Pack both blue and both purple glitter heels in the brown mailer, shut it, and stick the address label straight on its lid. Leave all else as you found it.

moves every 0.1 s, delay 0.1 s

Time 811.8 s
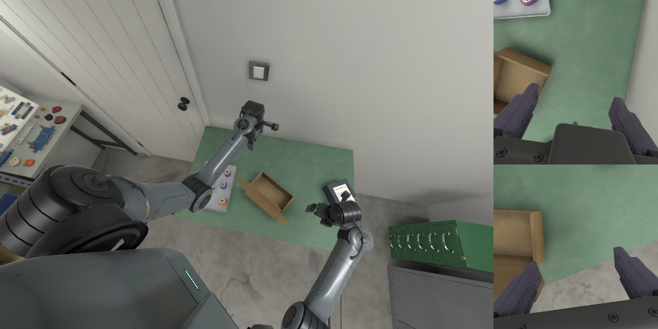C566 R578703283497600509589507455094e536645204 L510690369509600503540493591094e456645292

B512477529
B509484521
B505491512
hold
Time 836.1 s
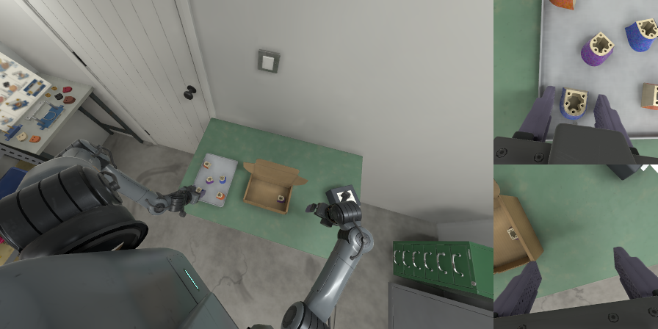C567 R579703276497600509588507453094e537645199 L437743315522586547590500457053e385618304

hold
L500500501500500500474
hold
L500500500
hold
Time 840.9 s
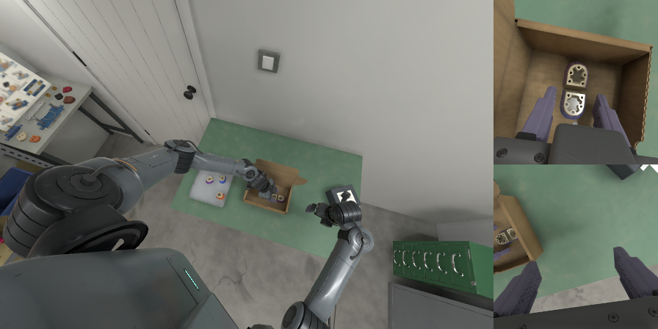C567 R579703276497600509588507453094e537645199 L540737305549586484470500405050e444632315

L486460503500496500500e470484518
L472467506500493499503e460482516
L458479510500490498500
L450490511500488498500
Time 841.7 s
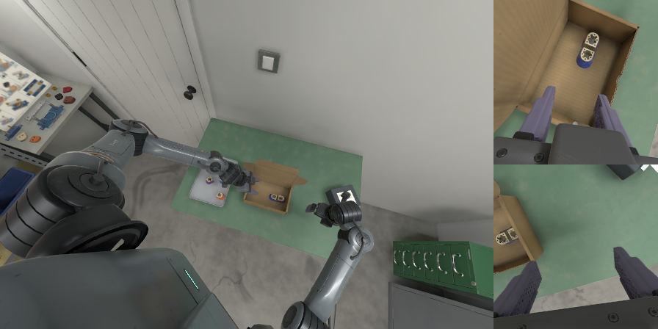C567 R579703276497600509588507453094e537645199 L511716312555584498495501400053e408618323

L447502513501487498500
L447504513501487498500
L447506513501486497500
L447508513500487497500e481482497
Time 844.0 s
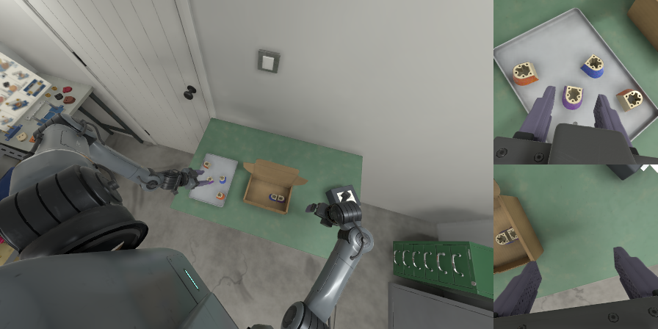C567 R579703276497600509588507453094e537645199 L447728328554578531549500413053e383603315

L505521503
L507524503
L507523504
L505521503
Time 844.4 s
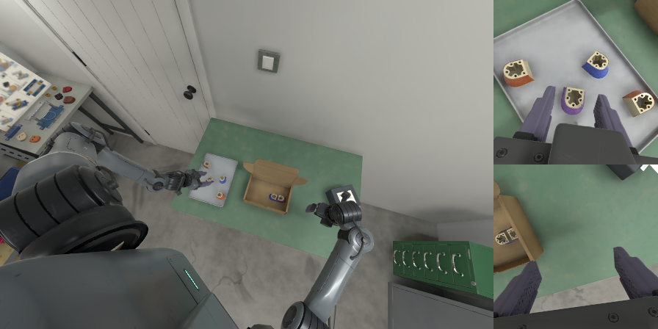C567 R579703276497600509588507453094e537645199 L449736330555578531549500413053e385610313

L505518502
L503510502
L501503501500500500500
hold
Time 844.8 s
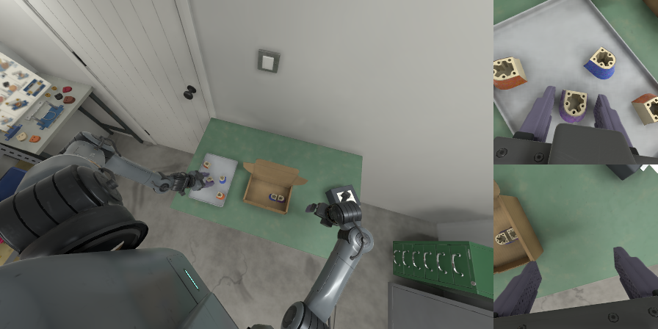C567 R579703276497600509588507453094e537645199 L451742330555578531549500413053e388616310

L499500500500500500475
hold
L500500500
hold
hold
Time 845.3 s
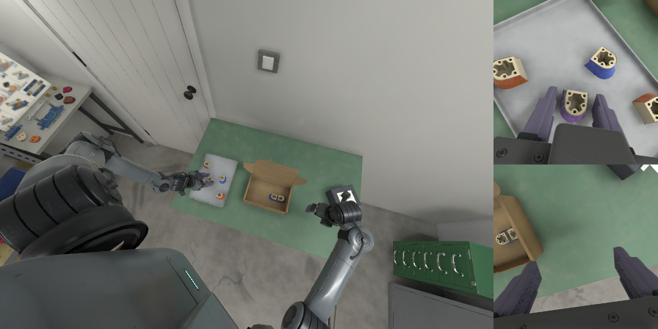C567 R579703276497600509588507453094e537645199 L451742330555578531549500413040e388617310

hold
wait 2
L500487500500500500490
L501474500e492477514
L508464499500503500500
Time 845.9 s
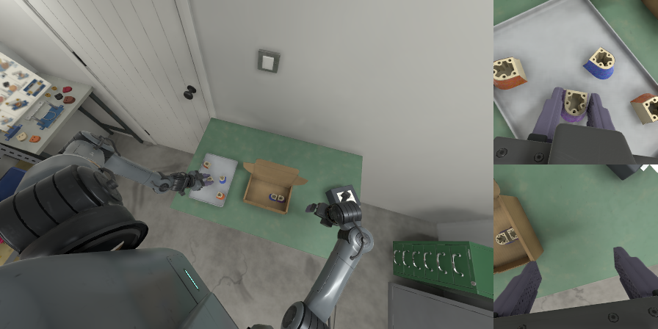C567 R579703276497600509588507453094e537645199 L451740330555578531549500413034e387615311

L520460496500506499500
L534467491500510500500
L545478488500514500500
L551484486499515500500
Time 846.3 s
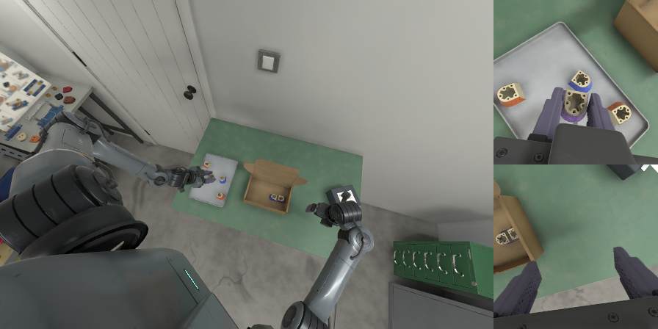C567 R578703274497600509588507453094e536645196 L457724326557578527542501409034e383603315

L551485486499515500500
L551487486500515500500
L551490486500516500500
L551493485500516500500
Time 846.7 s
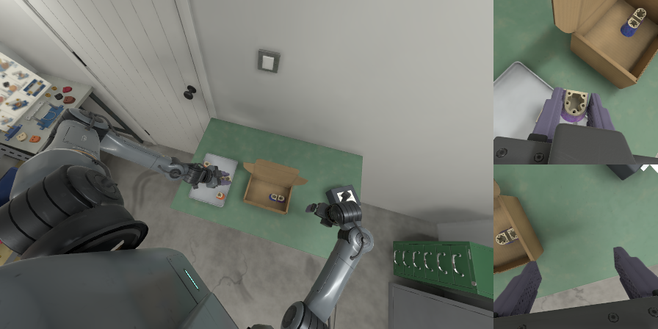C567 R578703274497600509588507453094e536645196 L480717320561578513520500402034e388605318

L552495486499516500500e528517507
L552499486499515500500e533519506
L552502486500515500500e537521504
L550505485500515500500e540522503
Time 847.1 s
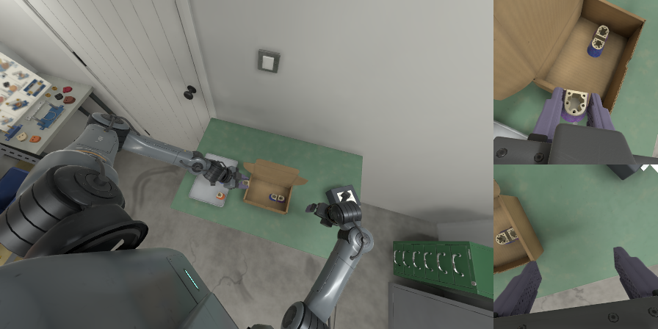C567 R579703277497600509588507453094e538645199 L504716316563578497496500400034e402613323

L548508486500515500500e543521501
L539517489500512500500e541520497
L528526492500509500500
L515533495500505500500
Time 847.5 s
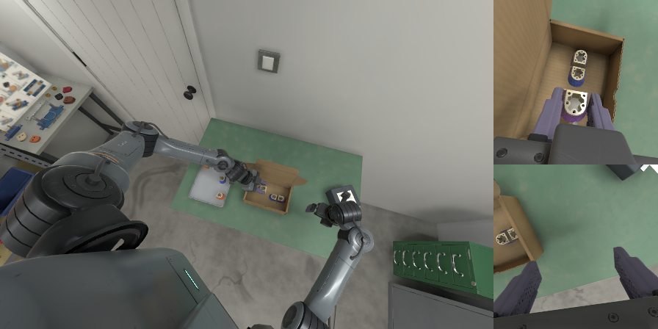C567 R579703277497600509588507453094e537645199 L525720310561578484475500403034e420623323

L506535498500502500500
L500534500
L499530500
L499521500
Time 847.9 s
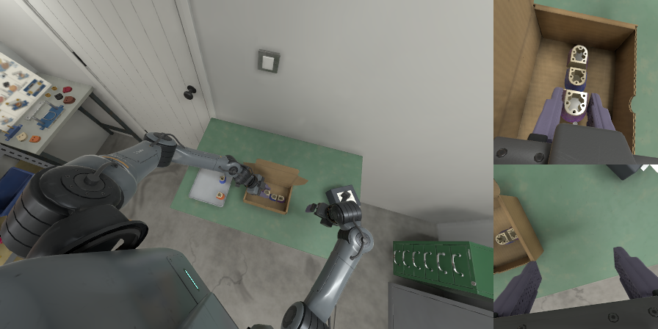C567 R579703276497600509588507453094e537645199 L529735309560577481469500405034e431630318

L500513500500500500512
L499506501
hold
hold
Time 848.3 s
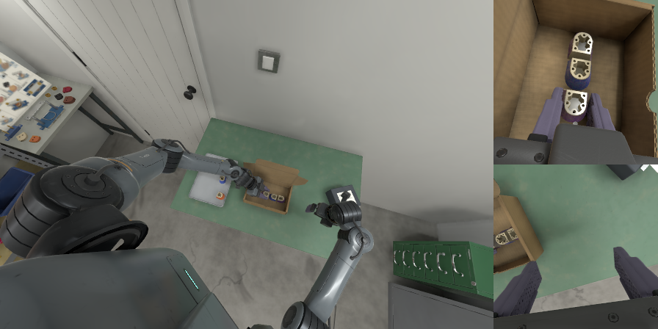C567 R579703276497600509588507453094e537645199 L529742308560577480469500405038e435633315

hold
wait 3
L500501499
hold
hold
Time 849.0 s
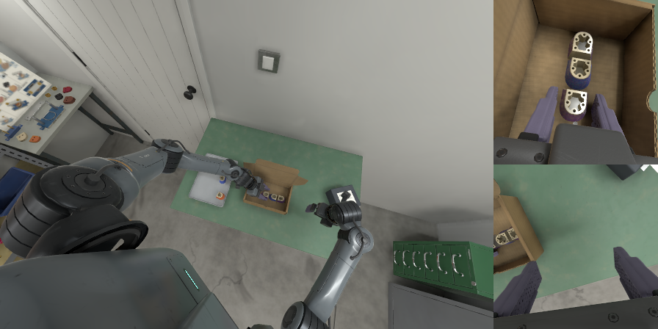C567 R579703276497600509588507453094e537645199 L529742308560577481470500405046e435633315

hold
L500488500500500500504
L500475500
L500465501
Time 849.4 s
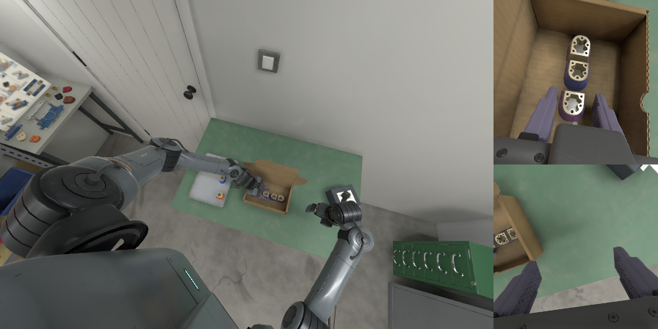C567 R579703276497600509588507453094e537645199 L529738308560577480470500405046e433632316

L498460502500499500500
L489460504500498501500e475477518
L478465508500497502506
L465475512500496502500
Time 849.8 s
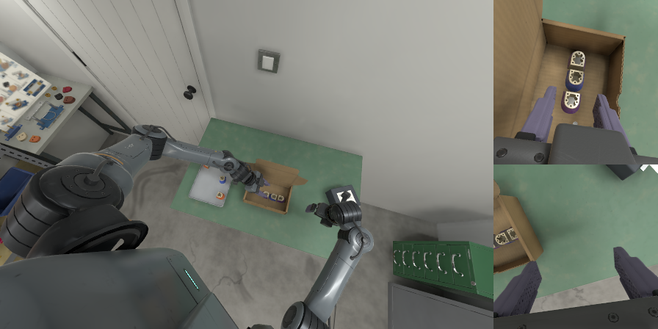C567 R579703276497600509588507453094e537645199 L525722310560578482472500404056e424625322

L456487515500495502500
L451495516501495503500
L451498517501494503500
L450501517500494503500
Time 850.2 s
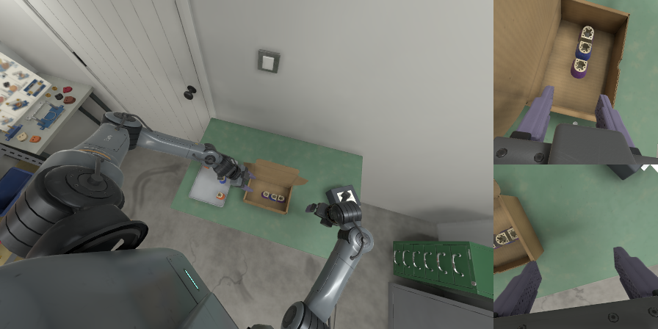C567 R579703276497600509588507453094e537645199 L506716316557581488479500402056e408614326

L450505517500494503500
L451509518501494503500
L451512517501494503500
L452514516501494503500
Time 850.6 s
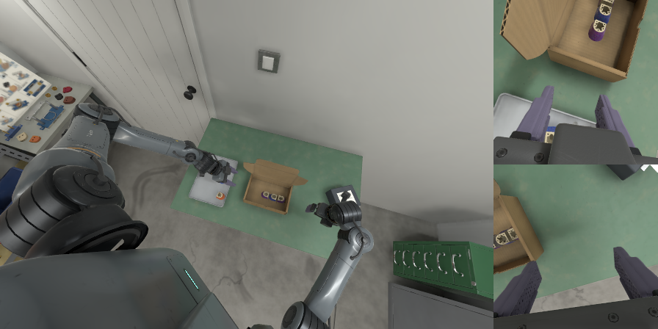C567 R579703276497600509588507453094e537645199 L484719324555584494489500401056e396605325

L455515516500495503500
L467517511500496502500
L481517506
L493512501500499501500
